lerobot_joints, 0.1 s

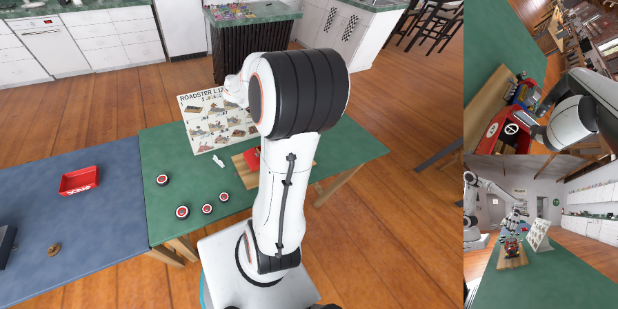R joints 13 11 115 -74 93 70, 416 -254 162, -38 -6 -92, -11 -99 11, 6, tips 21 47 177, 22 86 178, 9 62 104, -14 58 92, -31 56 83. Torso joints 524. Base. Camera 10 126 733, 56 -24 -79, -39 -92 0
{"j1.pos": 13.1, "j2.pos": 10.7, "j3.pos": 115.0, "j4.pos": -74.1, "j5.pos": 92.6, "j6.pos": 69.6, "grip.pos": 4, "thumb_x.pos": 21.0, "thumb_y.pos": 47.1, "thumb_z.pos": 176.5, "index_x.pos": 22.1, "index_y.pos": 86.2, "index_z.pos": 178.2, "middle_x.pos": 9.3, "middle_y.pos": 62.3, "middle_z.pos": 104.2, "ring_x.pos": -14.1, "ring_y.pos": 57.6, "ring_z.pos": 92.1, "little_x.pos": -30.5, "little_y.pos": 55.9, "little_z.pos": 82.9, "t1.pos": 523.8, "forward.pos": 0.0, "left.pos": 0.0, "turn_left.pos": 0.0}

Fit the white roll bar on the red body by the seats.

{"j1.pos": 9.0, "j2.pos": 11.0, "j3.pos": 112.1, "j4.pos": -71.2, "j5.pos": 99.3, "j6.pos": 75.8, "grip.pos": 20, "thumb_x.pos": 21.0, "thumb_y.pos": 30.8, "thumb_z.pos": 176.5, "index_x.pos": 21.2, "index_y.pos": 102.0, "index_z.pos": 178.2, "middle_x.pos": 8.3, "middle_y.pos": 62.2, "middle_z.pos": 105.8, "ring_x.pos": -14.2, "ring_y.pos": 57.3, "ring_z.pos": 93.2, "little_x.pos": -29.8, "little_y.pos": 55.8, "little_z.pos": 83.6, "t1.pos": 523.7, "forward.pos": 0.0, "left.pos": 0.0, "turn_left.pos": 0.0}
